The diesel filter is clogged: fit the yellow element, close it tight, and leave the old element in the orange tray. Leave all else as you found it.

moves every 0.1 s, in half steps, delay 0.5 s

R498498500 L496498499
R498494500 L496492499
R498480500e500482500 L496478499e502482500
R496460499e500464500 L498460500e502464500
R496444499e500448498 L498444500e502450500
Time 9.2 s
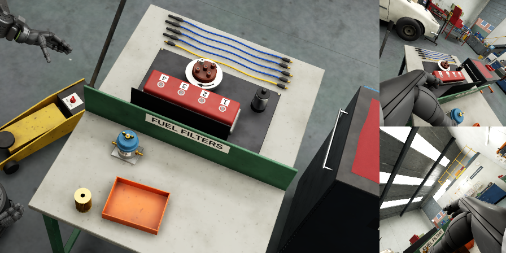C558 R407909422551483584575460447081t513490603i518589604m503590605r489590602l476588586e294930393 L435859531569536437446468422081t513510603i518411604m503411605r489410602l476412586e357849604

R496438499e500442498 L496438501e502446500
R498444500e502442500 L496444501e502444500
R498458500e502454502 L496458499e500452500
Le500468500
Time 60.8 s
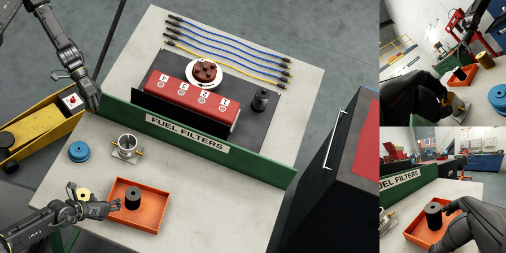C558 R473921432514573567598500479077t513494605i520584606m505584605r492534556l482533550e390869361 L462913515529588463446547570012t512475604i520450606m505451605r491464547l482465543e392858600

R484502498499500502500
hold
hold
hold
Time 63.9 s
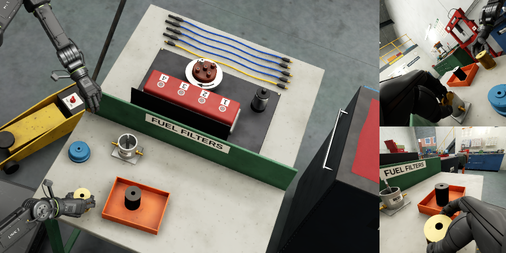C558 R460931438514574566598500479053t513506605i520572606m505572606r492534556l482533550e382880360 L462913515529588463445547570012t512475604i519451605m505451605r491464547l482465543e392858600

R498492499500498500500r500500498l500500498
R497458501r500500498l500500498
R500418504t501516498i499494499m500492499r500500498e509448488
R507384516501496498500e522432494
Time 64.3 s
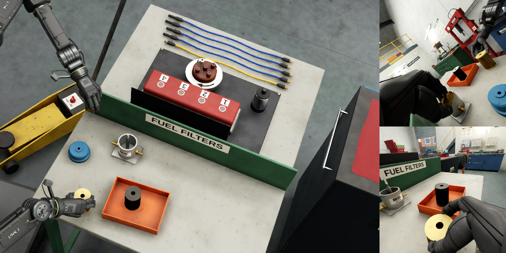C558 R460931438514574566598500479050t513508605i520570606m505571605r492534552l483534547e382880360 L462913515529588463445547570012t512475604i519451605m505451605r491464547l482465543e392858600

R516368530500494500500i499494500r500500498l500500498e538418502
R527370550500488500500
R539376569500484500500 Li500503499m500505498
R551392587500480500500
R559408601500478500500i499493500r500501499l500501499
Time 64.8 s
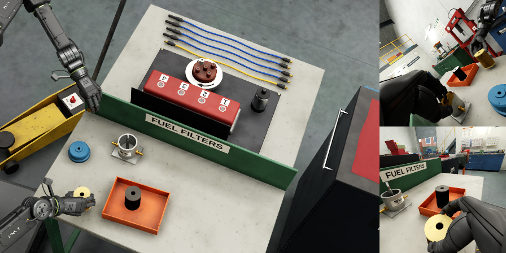C558 R461924439513574566598500480050t513508604i520570605m505571605r492534550l482534545e384875358 L462913515529588463445547570012t512475604i519451605m505451605r491464547l482465543e392857600

R565432612500474500500e595448585
R571452619501474498500e596460599
R573472624501472498500e591470616
R576488627501472498500t502515499r499501500
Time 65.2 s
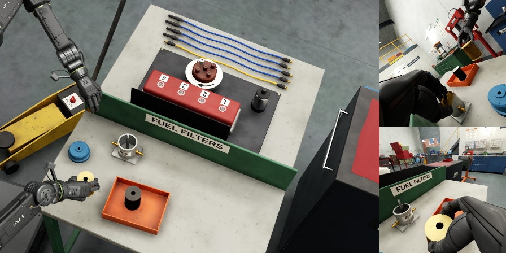C558 R467903448508574567599500487050t513508604i520570605m505571605r492534548l482534544e393863362 L462913515529588463445547570012t513475604i520450605m506451605r491464547l482465543e392858600

R576498627501472498500
R577502626501472498500
R567504613501476498500
R555506595503480499500
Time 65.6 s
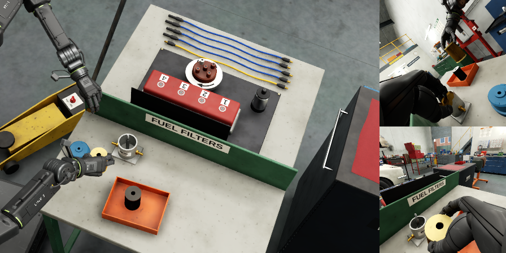C558 R476894464500574567600501500050t513508604i520570606m505571605r492534548l482535543e408856377 L462913516529588463445547570012t513475604i520451605m506451605r491464547l482465543e392857600

R535504564
R517504533501494498500
R505502509501498498500
hold
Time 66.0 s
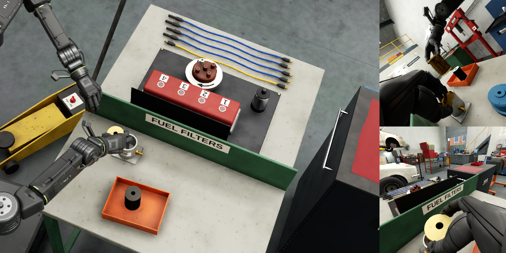C558 R489894486488574566598501517050t513508605i520570606m505571605r491535548l482535543e419858398 L462913516529588463445547570012t513475604i520451605m506451605r491464547l482465543e392857600

Rt500515498r500501499
hold
R498502499
R498508499499500497500
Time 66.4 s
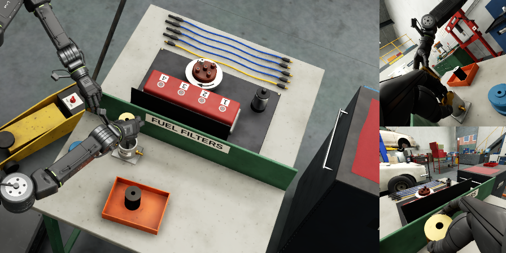C558 R494894494484574566597500523050t513508605i520570606m505571605r491535548l482535543e422862408 L462913516529588463445547570012t513475604i520451605m506451605r491464547l482465543e392857600

R500516500
R501530498499500497500
R498544499e502518512
R498554499e498526510
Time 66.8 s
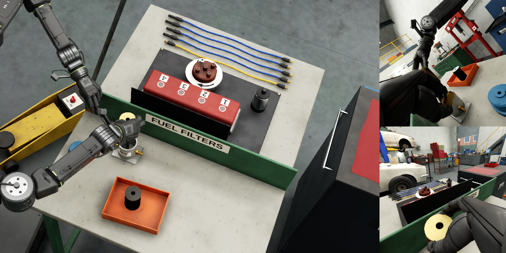C558 R494894494484574566597500523050t513508604i520570606m505571605r491536547l482535543e422862408 L462913516529588463445547570012t513475604i520451605m506451605r491464547l482465543e392857600

R496560499
R497560497
R497558497
R496558499
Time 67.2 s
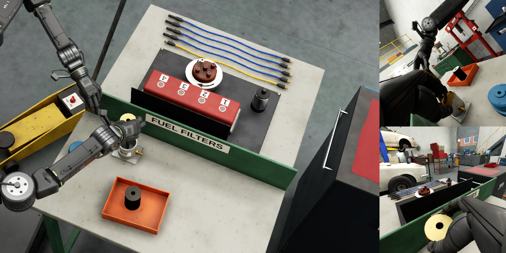C558 R494898494485574565597499523050t513508604i520570606m505571605r491536547l482535543e422864409 L462913516529588463445547570012t513475604i520451605m506451605r491464547l482465543e392857600

R496562499
R496568499
R496570499
R496566499
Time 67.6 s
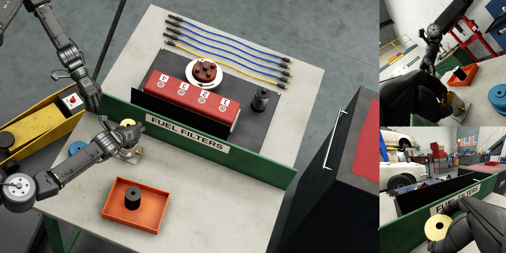C558 R494907494485574565597499523050t513508604i520570606m505571605r491536547l482535543e421869410 L462913516529588463445547570012t513475604i520451605m506451605r491464547l482465543e392858600

R496558499
R496544499
R496530499
R496518499
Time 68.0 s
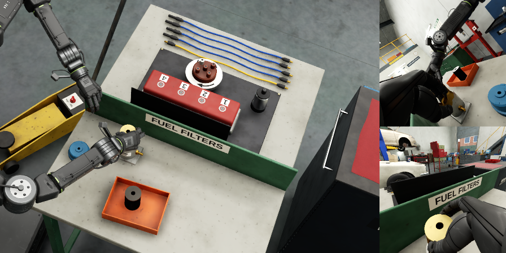C558 R495917494485574565597499523050t513508604i520570606m505571605r491536547l482535543e420876413 L462913516529588463445547570012t513475604i520451605m506451605r491464547l482465543e392858600

hold
hold
hold
Rt499511499i500494499m500494499
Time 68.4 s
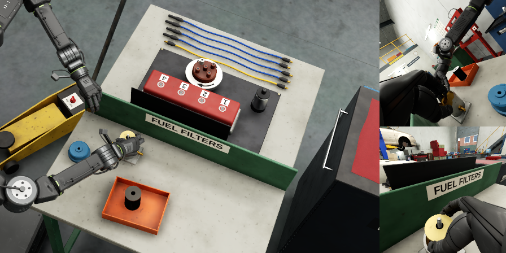C558 R494926494485574565597499523050t513508604i520570606m505571605r491536547l482535543e419881415 L462913516529588463445547570012t513475604i520451605m506451605r491464547l482465543e392858600

Rt500504500i500498500m500498500
Rt500499500i500501500m500501500
Rt500499500i500502500
Rt500499500i500502500m500503500
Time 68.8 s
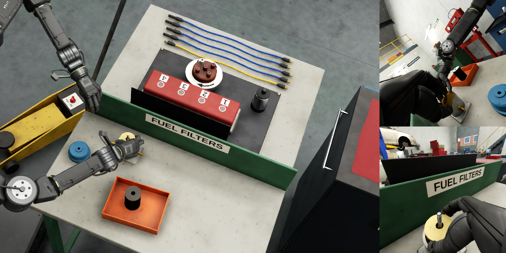C558 R494928494485574565597499523052t514507604i520571605m505571605r491536547l482535543e419882416 L462913516529588463445547570012t513475604i520451605m506451605r491464547l482465543e392858600

Rt500498500i500503500m500503500
Rt500494500i500506500m500507500r500499501l500500501
R498494495t499489500i500511500m499515500l501498502
R500474483t499489500m499519500r500499505l500499504e506480485
R502448468i500506500m499517500r500499504
R492416456t500498500m500502500l500500502
R474398447502500501500m500496500r500499503l500500503
R438404450504500500500
